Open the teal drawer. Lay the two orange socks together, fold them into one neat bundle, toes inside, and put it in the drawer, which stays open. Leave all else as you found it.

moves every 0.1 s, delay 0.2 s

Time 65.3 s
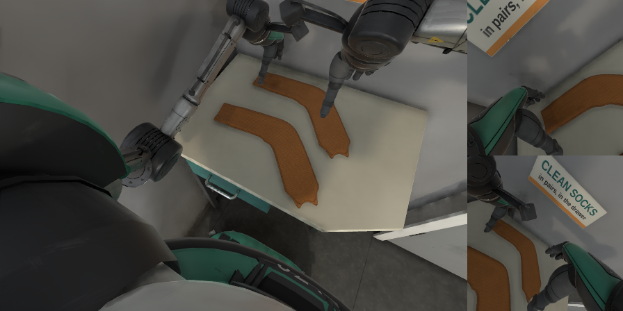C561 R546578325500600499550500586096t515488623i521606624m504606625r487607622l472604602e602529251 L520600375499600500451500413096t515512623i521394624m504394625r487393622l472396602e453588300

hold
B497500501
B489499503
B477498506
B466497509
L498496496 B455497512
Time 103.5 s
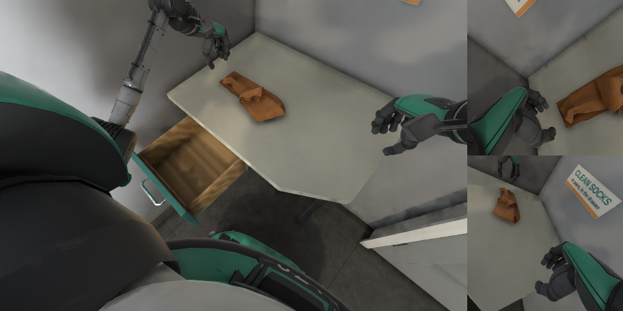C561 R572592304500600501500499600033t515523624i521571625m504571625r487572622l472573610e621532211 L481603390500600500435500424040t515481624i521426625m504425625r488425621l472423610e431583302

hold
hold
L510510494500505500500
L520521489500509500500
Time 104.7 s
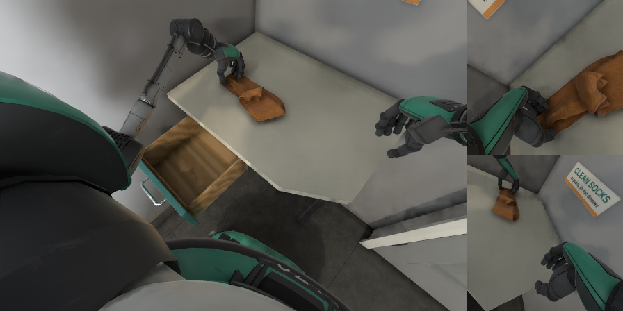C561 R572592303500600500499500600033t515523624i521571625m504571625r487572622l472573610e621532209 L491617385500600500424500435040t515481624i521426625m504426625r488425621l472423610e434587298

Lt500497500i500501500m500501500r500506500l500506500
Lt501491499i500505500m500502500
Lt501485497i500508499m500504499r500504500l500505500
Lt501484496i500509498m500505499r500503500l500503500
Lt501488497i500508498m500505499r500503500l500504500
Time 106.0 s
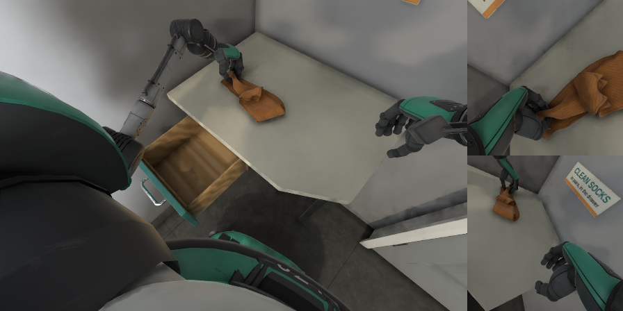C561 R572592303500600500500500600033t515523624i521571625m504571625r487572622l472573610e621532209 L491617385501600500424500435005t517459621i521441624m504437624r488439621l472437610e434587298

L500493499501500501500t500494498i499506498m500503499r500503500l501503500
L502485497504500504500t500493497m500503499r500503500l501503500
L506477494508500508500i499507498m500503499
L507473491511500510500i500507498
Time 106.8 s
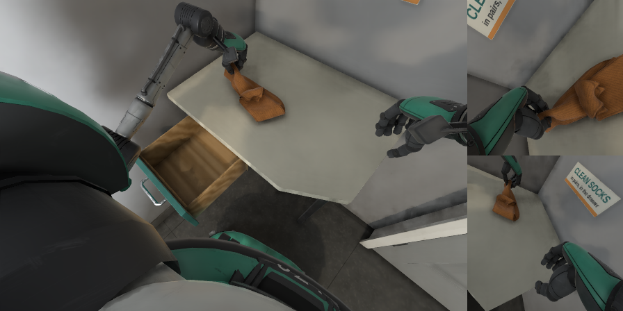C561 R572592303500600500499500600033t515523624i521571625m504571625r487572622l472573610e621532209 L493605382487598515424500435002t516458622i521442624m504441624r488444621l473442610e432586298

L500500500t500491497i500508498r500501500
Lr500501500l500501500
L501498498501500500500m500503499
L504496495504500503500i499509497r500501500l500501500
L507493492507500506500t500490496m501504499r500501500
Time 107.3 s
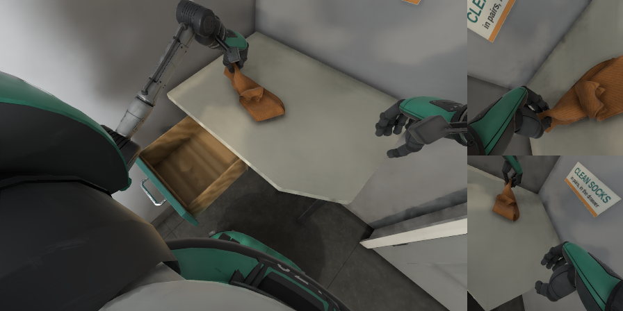C561 R572592303500600500499500600033t515523624i521571625m504571625r487572622l472573610e621532209 L493605382486598516424500435002t517458622i521442625m504442624r488445621l473443610e432586298

L509489488510500509500
L511487485512500511500l500501500
L513487484514500512500
L514489483514501512500
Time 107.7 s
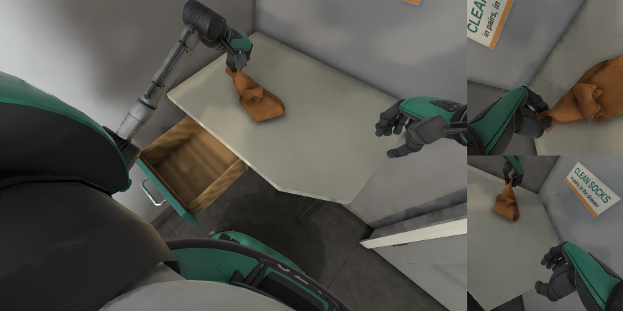C561 R572592303500600500499500600033t515523624i521571625m504571625r487572622l472573610e621532209 L495602380479595524424500435002t517459622i521442625m504442624r488446621l473444610e432586297

L515491482514501512500r500501500
L516493480514500512500
L517495479514500512500
L518497478514500512500
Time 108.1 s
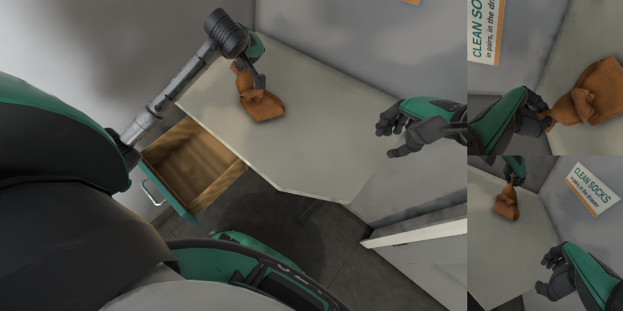C561 R572592303500600500500500600033t515523624i521571625m504571625r487572622l472573610e621532209 L500597374464583542424500435001t517459622i521442625m505443624r488447621l473445610e432587297

L518500477514500513500
L519504476514500512500
L520509475514500512500
L520513475513500512500
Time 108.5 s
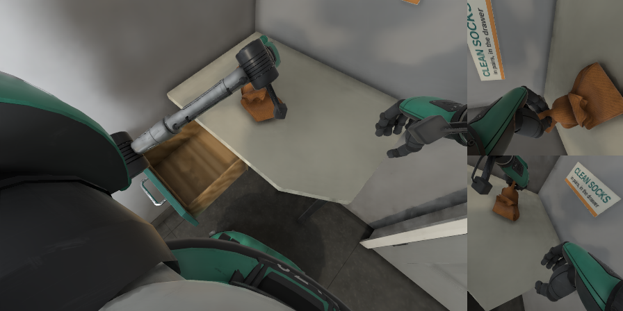C561 R572592303500600500499500600033t515523624i521571625m504571625r487572622l472573610e621532209 L506595365451566557424500435001t516459622i521442625m505443624r488447621l473445610e436589296

L519515476510500509500
L516516479507500506500
L512516484505500504500
L508513489503500503500
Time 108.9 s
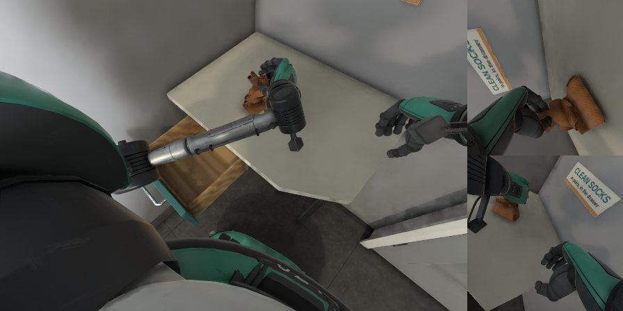C561 R572592303500600500499500600033t515523624i521571625m504571625r487572622l472573610e621532209 L514599356442547567424500435001t516459622i521442625m505443624r488447621l473445610e443592293

L504508494t500495498i500506498m500502499r500497500l500498500
Lt499504501i500500499m499498500r500493500l500494500
Lt499513502i500492500m499491501r500492500l500491500
Lt499514502i500491501m500491501r500491500
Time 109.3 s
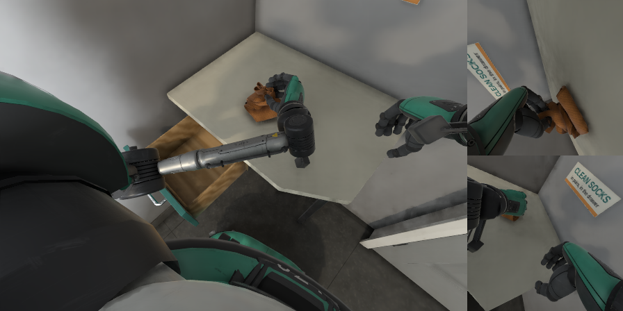C561 R572592303500600500499500600033t515523624i521571625m504571625r487572622l472573610e621532209 L518604351440541569424500435002t516459622i521442625m505443624r488447621l473445610e446594291

Lt499511501i500493501r500492500l500493500
Lt500504500i500498500m500498500l500494500
hold
L501499499i500499500r500498500
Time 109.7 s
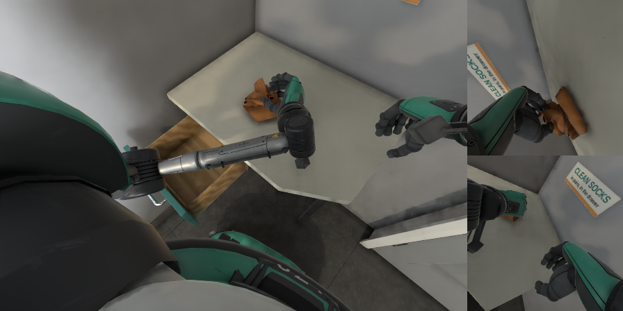C561 R572592303500600500499500600033t515523624i521571625m504571625r487572622l472573610e621532209 L518604351440541569424500435024t515472624i521434626m504434625r488436621l473435610e446594291

L504497495t500501500i500499500
L508495490t500503500i500497500m500497500r500497500l500497500
L513494485i500498500
L515492483500501500500t500503500i500497500m500497500r500497500l500496500
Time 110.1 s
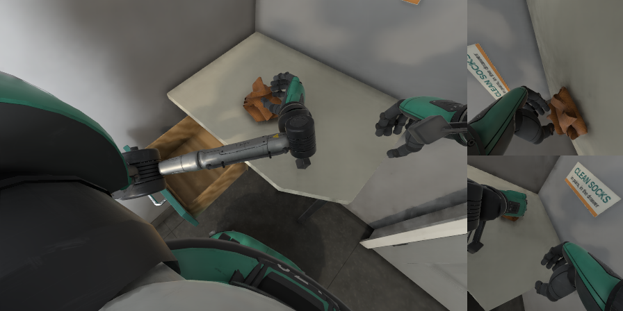C561 R572592303500600500500500600033t515523624i521571625m504571625r487572622l472573610e621532209 L519603350440541569424500435025t515473624i521433625m504433625r488432621l473431610e446594291

L512490486498503501500t500505500i500496500m500496500r500496500l500495500
L507489490495507501500t500503500l500497500
L501491496491510501500t500507500i500493500m500493500r500494500l500494500
L497493500489513501500t500503500i500497500m500497500r500497500l500498500
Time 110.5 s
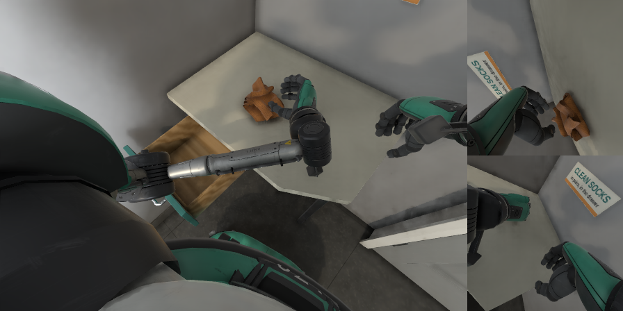C561 R572592303500600500500500600033t515523624i521571625m504571625r487572622l472573610e621532209 L523601345441541569424500435031t515476624i521430625m504430625r488429621l472427610e451595289

L495493504488514502500t500507500i500493500m500493500r500493500l500493499
L493492505488514502500t500503500i500498500m500498500r500497500l500497499
L493492505488514502500t500507500i500493500m500493500r500493500l501495500
L493494505488514502500t500502500i500498500m500498500r500498500l500498500
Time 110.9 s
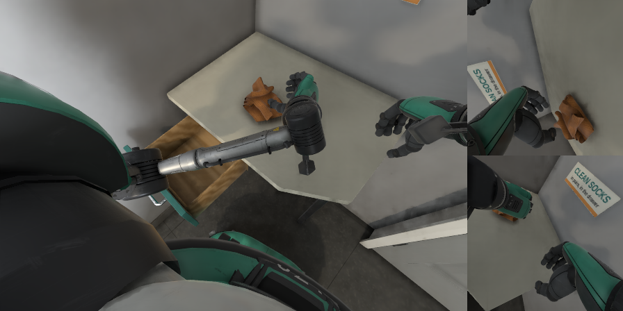C561 R572592303500600500499500600033t515523624i521571625m504571625r487572622l472573610e621532209 L524598344452550572414489450045t515483624i521423625m504423625r488423621l472421610e446594291

L493496506488514501500t500507500i500493500m500493500r500493500l500493500
L493497507488514501500t500502500i500498500m500498500r500498500l500497500
L494498506488514502500t500507500i500493500m500493500r500493500l500495499
L495498505488514502500t500502500i500498500m500498500r500498500l500499500
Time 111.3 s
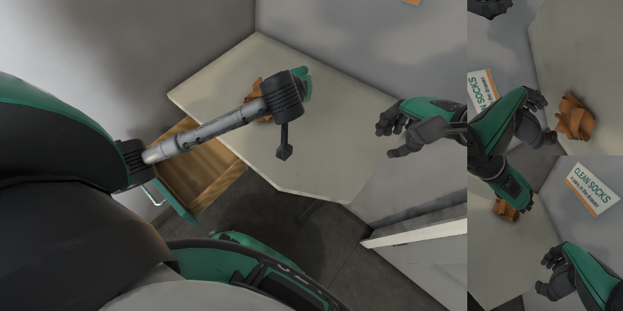C561 R572592303500600500499500600033t515523624i521571625m504571625r487572622l472573610e621532209 L522596346463560571407480468055t515488624i521418625m504418625r488418621l473416609e439591294

L496499504488514502500t500507500i500493500m500493500r500493500l500497499
L496500504488514502500t500503500i500498500m500498500r500498500l500498500
L496500504488514501500t500507500i500494500m500494500r500494500l500494498
L495500505488513501500t500503500i500498500m500498500r500498500l500496499
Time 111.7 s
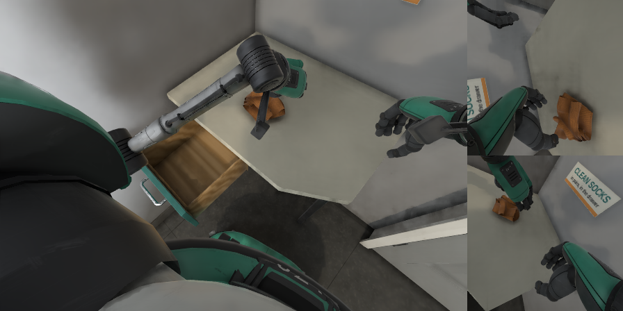C561 R572592303500600500499500600033t515523624i521571625m504571625r487572622l472573610e621532209 L520596348475571567404475491066t515493624i521413626m504413625r488412621l472410609e435587298

L495501505488513502500t500505500i500495500m500495500r500495500l500496498
L496501505487514502500i500497500r500497500
L496501505487514502500t500504500i500496500m500496500r500496500l500497499
L496502505488514502500m500497500r500497500
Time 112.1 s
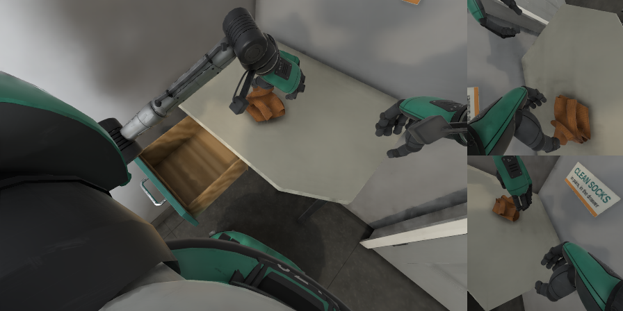C561 R572592303500600500500500600033t515523624i521571625m504571625r487572622l472573610e621532209 L519596349487582556405473517078t515500624i521406626m504407626r487406622l472405607e433584301

L496502505488514502500t500503500i500497500m500497500r500497500l500498499
L496502506488514502500t500503500i500497500m500497500r500497500l500497499
L496502506488514502500m500497500
L496503506488514502500t500503500i500498500m500497500r500497500l500498499
